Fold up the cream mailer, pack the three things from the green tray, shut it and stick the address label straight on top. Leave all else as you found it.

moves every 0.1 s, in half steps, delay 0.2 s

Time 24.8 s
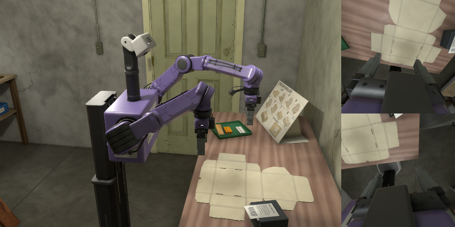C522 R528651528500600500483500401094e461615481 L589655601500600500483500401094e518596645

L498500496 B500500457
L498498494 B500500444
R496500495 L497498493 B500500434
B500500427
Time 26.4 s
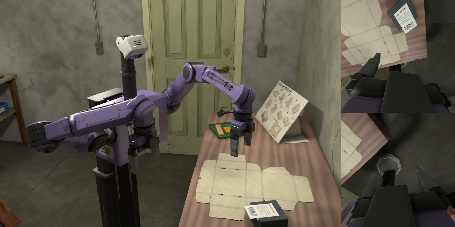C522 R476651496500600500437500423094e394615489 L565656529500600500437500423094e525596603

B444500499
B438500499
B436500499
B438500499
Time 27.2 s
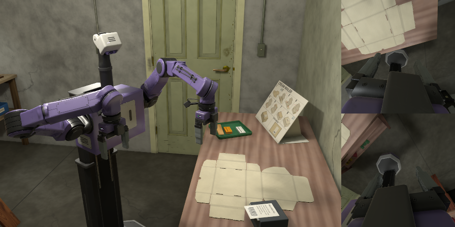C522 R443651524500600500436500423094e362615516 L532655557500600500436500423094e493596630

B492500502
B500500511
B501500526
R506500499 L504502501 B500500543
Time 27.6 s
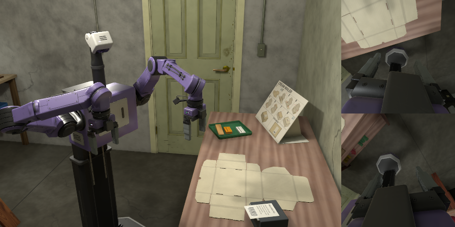C522 R434651531501600500436500423094e353615522 L524655564500600500436500423094e484596637

B499500556
R500496508 L499496510 B498500566
B498500572
B498500575
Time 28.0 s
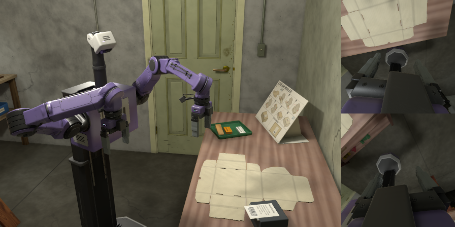C522 R447651534500600500445500417094e367615518 L532655576500600500445500417094e485596646

B499500575
R500500500 B499500571
B499500563
B498500552
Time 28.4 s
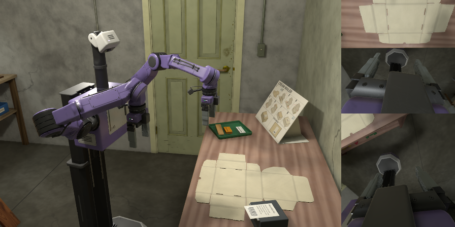C522 R468651546500600500464500407094e393615514 L543655606500600500464500407094e482596664

B499500539
B500500524
R498500496 L500500496
R498500496 L500500496
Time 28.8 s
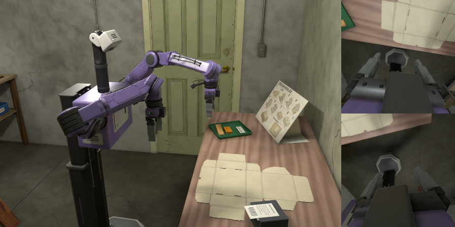C522 R482651559500600500479500402094e413615515 L546655630500600500479500402094e477596676

hold
R497500499
hold
L500500500
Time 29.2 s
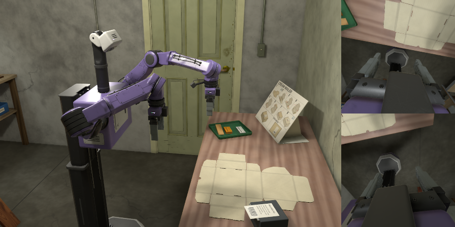C522 R484651560500600500480500402094e415615515 L547655631500600500480500402094e476596677

hold
hold
hold
hold
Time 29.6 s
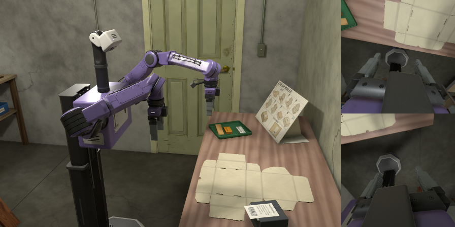C522 R483651560500600500480500402094e415615515 L547655631500600500480500402094e476596677

hold
hold
L499508503501500502500
L500526504503500503500e511508506
L497554508507500506500e524518511
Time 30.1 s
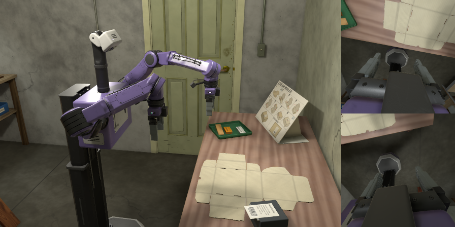C522 R483651560500600500480500402094e415615515 L546655631500600500480500402094e476596677

L494582511510502509500e537530519
L491608515513504510500e547540523
L488628514515506509500e557554530
L485642511514506507500e563566536
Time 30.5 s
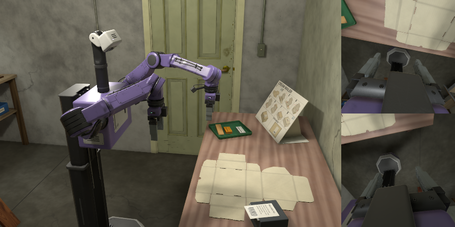C522 R483651560500600500480500402094e415615515 L546664632497600504480503402094e479598679

L482648508512508503500e567578543
L480646500508510499500e567590549
L483640492501512493500e562598554
L489628485494510487500e556604559
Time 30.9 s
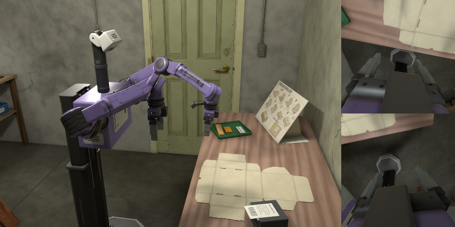C522 R483651560500600500480500402094e415615515 L544686634493599512476510403094e489608684

L498612479488508481500e549608562
L507592475482504477500e539606564
L515574474477500473500e530604563
L525556476475494472500e520600561
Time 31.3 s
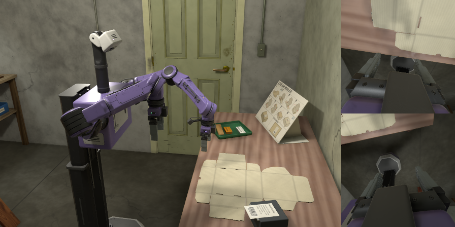C522 R483651560500600500480500402094e415615515 L542706632499600510471509405094e498624692

L531538482475492472500e511592561
L536524489475490474500e504576555
Re500500500 L534514494478490475500e500564546
L530508498482490479500e498550536
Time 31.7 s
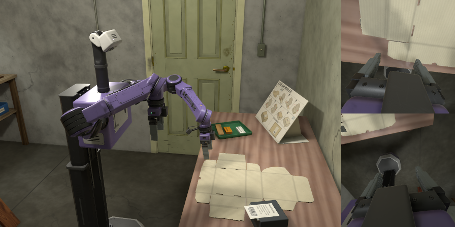C522 R483651560500600500480500402094e415615515 L545715628514599497474501403094e502639702

L522504501489492485500e498536525
L513500501493494490500
hold
hold
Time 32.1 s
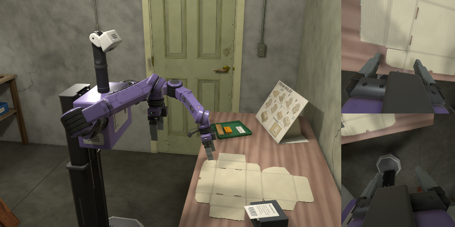C522 R483651560500600500480500402094e415615515 L550716628524596489479495402094e502648708

hold
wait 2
R504502500
R514510498499502498500
R532520497501502497500
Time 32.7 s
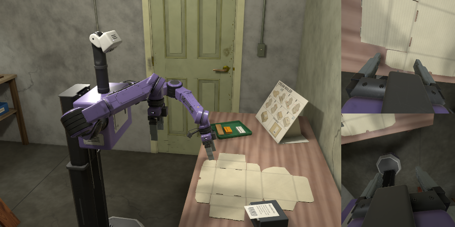C522 R483651560500600500480500402094e415615515 L550716627526596489480494402094e502649709

R550532496500504496500e530508498
R567546495501504493500e542516497
R584560492502506490500e551526497
R598576490502506488500e558536499
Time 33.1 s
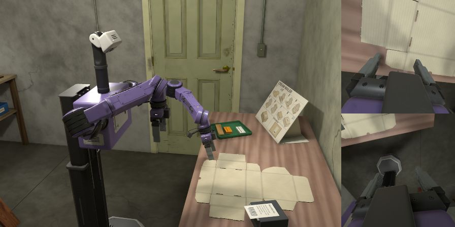C522 R487653559501600500479500402094e417615515 L550716628526596489480494402094e502649709

R608592488500504485500e564546501
R614606487501504482500e566554502
R616620487500502480500e566566502
R614630487500502480500e562578502
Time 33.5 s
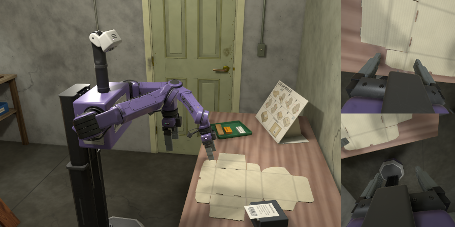C522 R501664558506600501476502403094e426620515 L550716628526596489480494402094e502649709

R606638487500500480500e559584505
R597640486500498480500e551588506
R584638488498496481500e540586507 L500500500
R570632489498496481500e531586506
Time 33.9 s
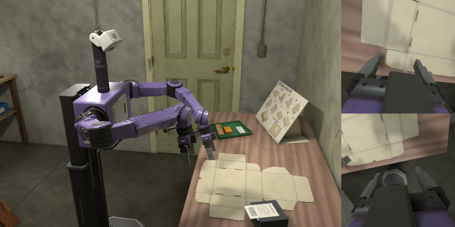C522 R519683556515599501476505403094e437630516 L550716628526596489480494402094e502649709

R553622492497496484500e522576506
R541606493498496486500e514566507
R527586493e512554508
R520560496499498492500e503538503
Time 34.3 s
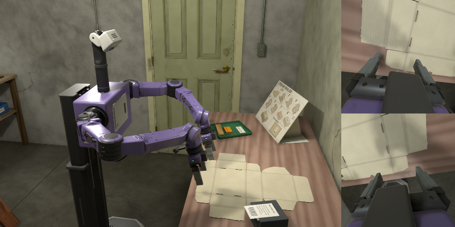C522 R531704554523597501478506403094e443643517 L550716627526596489480494402094e502648709

R510536498e501524502
hold
hold
hold
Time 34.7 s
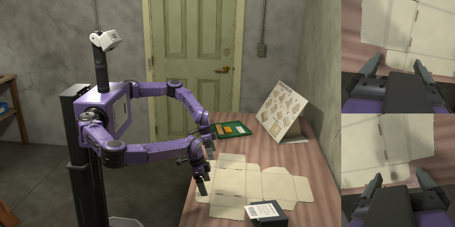C522 R535716553528596500480506402094e444651518 L550717627526596489480494402094e502649709

hold
hold
R501530502 L500530500
R502558504 L499560498e499536492
R501574506 L497574499
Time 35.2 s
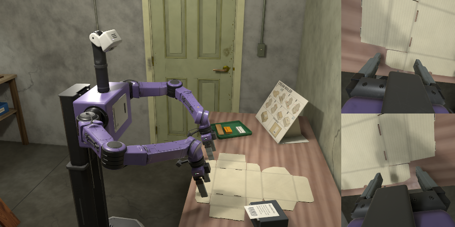C522 R535716553528596500480506402094e444651518 L550716627526596489480494402094e502649709

R501564508 L498566494
R503540518 L497540484
R503518527e516514513 L493518475
R504506524 L494504476
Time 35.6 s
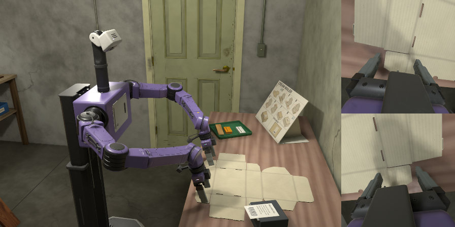C522 R535726554528596500480506402094e446654519 L550726627526596489480494402094e501654707

L495500485
hold
hold
R481496528 L478496510
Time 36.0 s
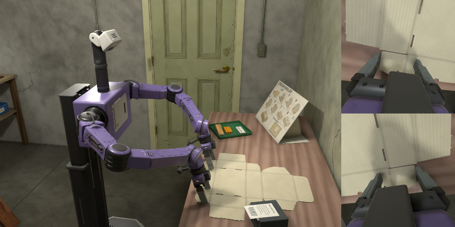C522 R536728556528596499479505402094e447655520 L550728625526596490480495402094e502655704

R460494548 L456494530
R437494571 L432494554e491486580
R422494586 L416494567e484488594
R412494595 L409496577e478494599
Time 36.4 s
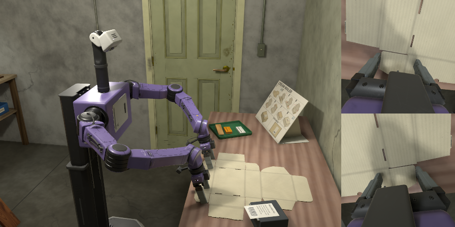C522 R534728558528596499479505402094e447655520 L548728627527596491480496402094e502654707

R409496596 L405496578
R407500597 L403498579
R408500594e497504499 L404498576
R414500589e503506503 L409498572
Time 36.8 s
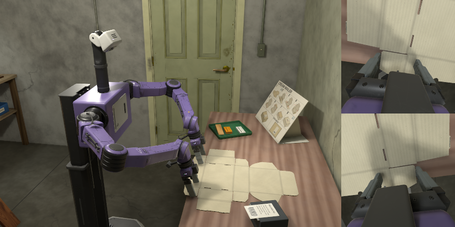C522 R521727570528596498479504402094e444654518 L535727639527596490480496402094e499652722

R424498581e507508506 L420498563
R447498560 L442500543
hold
R487500521
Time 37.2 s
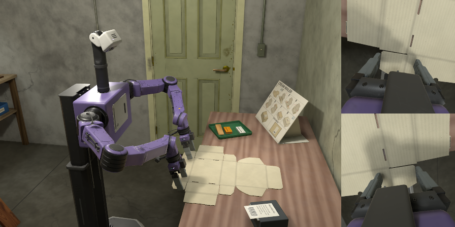C522 R508727583528596498479504402094e444654518 L522727651527596490480496402094e493650736

R495500513
hold
hold
R496498500 L497496503
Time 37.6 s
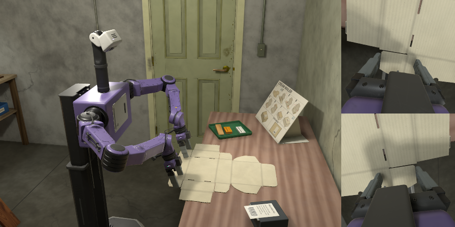C522 R504727586528596498479504402094e445655519 L518728655527596490480496402094e491650739

R493494490 L499492513
R494472487 L499470513e484492524
R504450489 L494448507497500499467e487484521
R540452511499500498500 L468454481496500491500e497488503
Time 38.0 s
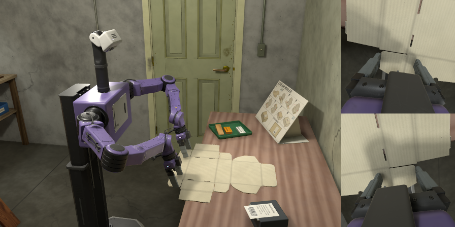C522 R504727586528596499480505402094e444654518 L518727655526596490480495402094e490650740

R583468530497500499500 L437480455495500483460e515500478
R618490547495500498500 L415506434492498477466e529518452
R637502554493500499500 L405520428491498474460
R645506557493500499500e601512602 L403526427491498474472
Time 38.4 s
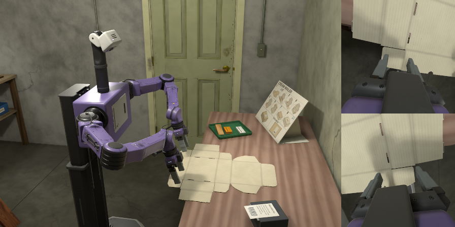C522 R508721587529596499480506402094e446652519 L514721654530595488480494402053e489648741

R641510559492500497500e589516605 L410532432489498474500
R623518552e574524601 L435556450492498482500
R599528542 L467578469
R564536527497500497500 L505584482
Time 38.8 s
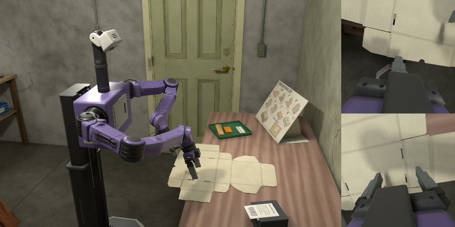C522 R530721595529596496480502402094e462653534 L500725643543589485480493402000e496653730

R534538514 L530568489
R512540503 L540526491
R502538499 L538486492
R500528500 L533450495497500499500
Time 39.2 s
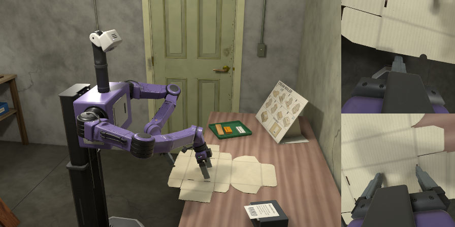C522 R543726600529595494480500402094e469656545 L497737638547587483480492402000e497660722

L528432499
L543424508492500497500e490458542
L558422514488500497500e479464562
L574426514486500497500
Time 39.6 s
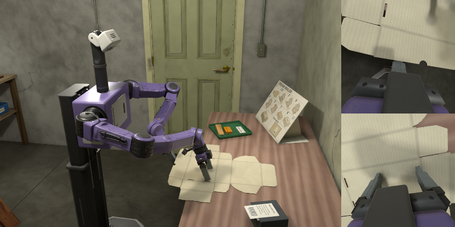C522 R543728600532595493479500402093e469657546 L501732638547586482480491402000e497657723

L587434510486498497500
L598454501
L605474491496500500500
L605502485499500503500
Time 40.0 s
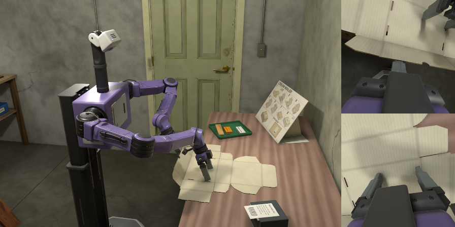C522 R543728601531595493479500402093e469657546 L510721639548584477480485403000e495651732

L599528481500500504500e510514478
L582550484500500504500
L562560488
L541546493
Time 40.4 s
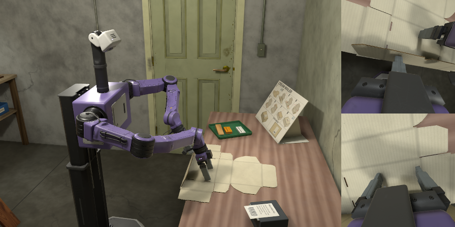C522 R543728601531595493479500402093e469657546 L525719638547585475480483403000e495649732

R497528499 L529536496501500502500
L509510501502500506500
R499528498 L485480505503500507500
L460452509503502512500
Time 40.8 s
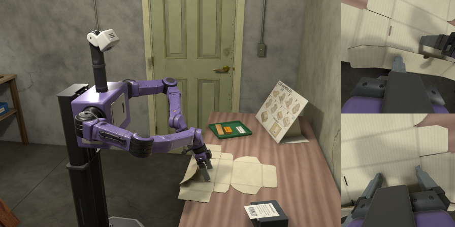C522 R543728601533594493479500402094e469657546 L530723637547584474480482404000e495652730

Re498512501 L441430515503502512510e488460527
Re499514503 L436416519505504515508e483454531
R500526496501498502500 L449416524506504519523e482452529
L500422530510504524500e484452524
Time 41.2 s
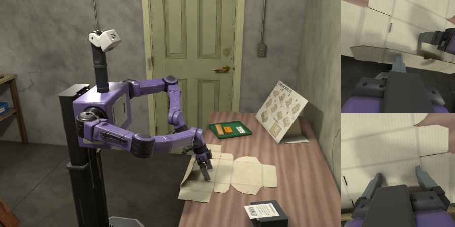C522 R543728601531595493479500402094e469657546 L525717638543587475480482404005e495648732

L556434534511504526522e491466510
L604464533514504527500e503484492
L627496528513502525509e516502471
L638530523514502522500e525512452
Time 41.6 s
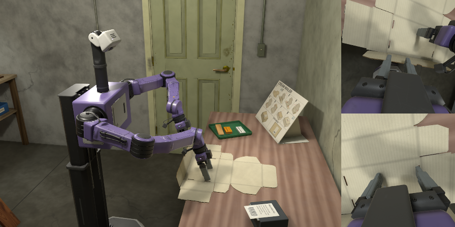C522 R543728601531595493479500402094e469657546 L522705642534592478480484403038e492641736

L641548519513502520509e531522436
L643560519512502519500e537532419
L644562516512502519509e536540406
L642564515512502519500e532542388
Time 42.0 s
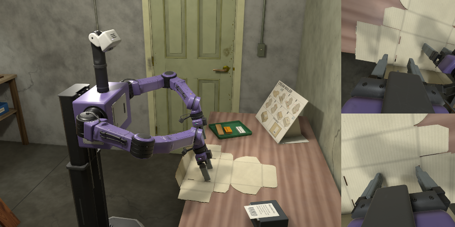C522 R543728601531595493479500402094e469657546 L542706647521597485480489403056e495642730

L635564515512502517500e528546373
L601548511507502512500e519538394
L560532507505500507500
L527514501
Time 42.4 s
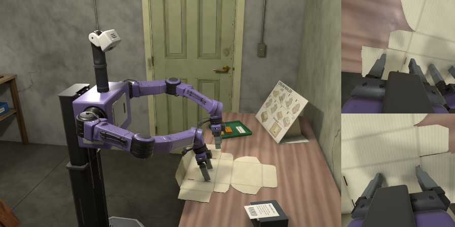C522 R543728601531595493479500402094e469657546 L564715649510599491480493402065e501648714

hold
hold
hold
R501530497 L511528495500504500500
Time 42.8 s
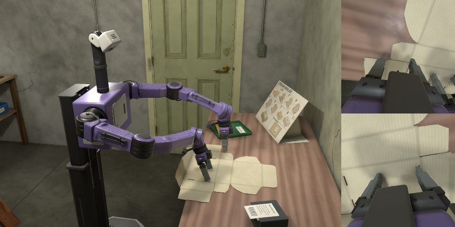C522 R543728601531595493479500402094e469658546 L571718650507599493480494402065e502651705

R501532497 L516552491500506500500
L515566489
L512562486500504500500
L506542480
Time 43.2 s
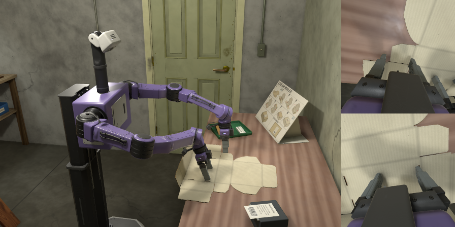C522 R543728601531595493479500402094e469658546 L572722650507599493478495403065e502653703

L501524473
L500504476
L501492482
L502476484
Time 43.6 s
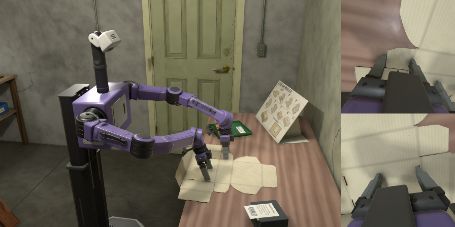C522 R543728601531595493479500402094e469658546 L572728647507599493477495403066e502656698

L502462484498500501500e503486503
L502452484494500502500
L499448478489500505500
L498446466486500504500
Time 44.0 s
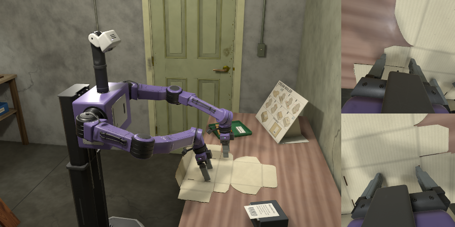C522 R543728601531595493479500402094e469658546 L571724645508599492477494403065e502655698

L497450462486500504500
L506468498488500503500
L515492544489500505500
L522530567489500505500e497522549
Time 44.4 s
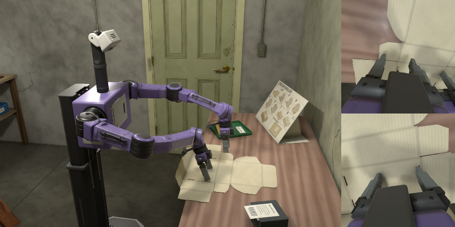C522 R543728601531595493479500402094e469657546 L570715640506599486477487403065e502651699

L519560559486500504500e495540544
L512560534e494536527
L509542516
hold
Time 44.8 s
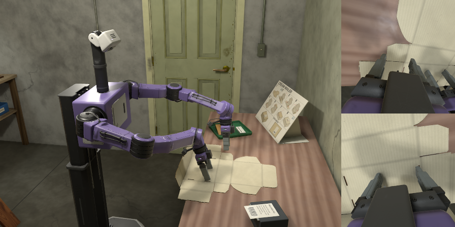C522 R543728601531595493479500402094e469657546 L572719649504598479477481405065e502653705

hold
hold
hold
hold
hold
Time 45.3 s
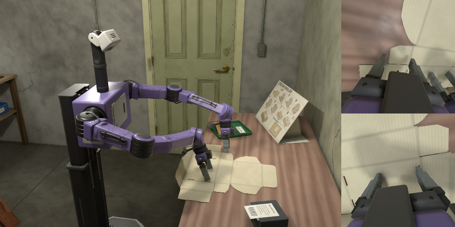C522 R543728601531595493479500402094e469657546 L572722650504597478477479405065e501656707

L507506497
L509508496
L511508495
hold
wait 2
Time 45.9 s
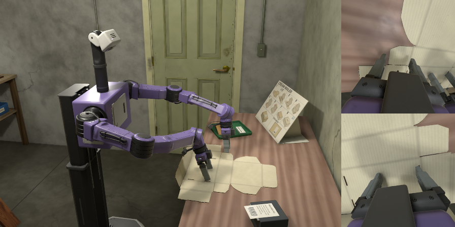C522 R543728601531595493479500402094e469657546 L573722650504597478478479405065e501656706

L504508498503500501500
L505518496514500498500
L504530494526500495500
L504540494528500494500
L503544492522500495500
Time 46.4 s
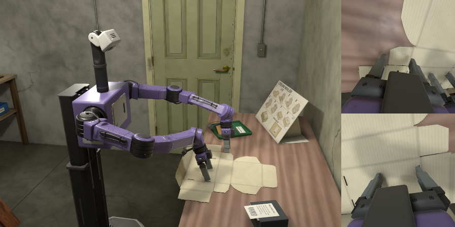C522 R543728601531595493479500402094e469657546 L573723649505598479478481404065e501656705

L501536482
L500524474506500499500
L500512474
hold
